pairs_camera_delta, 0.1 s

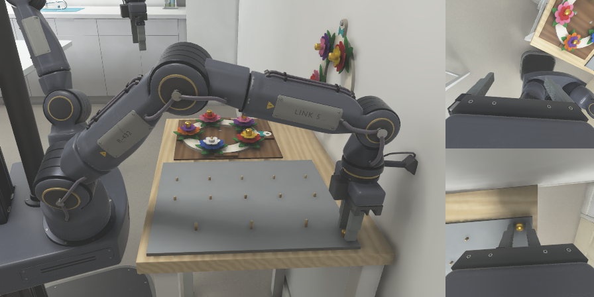R 240 153 673, -1 88 47, 6 47 -88, 26. L -265 -335 1107, -1 89 46, 37 44 -82, 110. Base. Camera 473, 1 -89 -47

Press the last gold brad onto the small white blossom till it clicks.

R: position x=+0 y=+4 z=+1 | L: position x=+0 y=+0 z=+0 rotation rx=-0.1 ry=+0.0 rz=+0.0
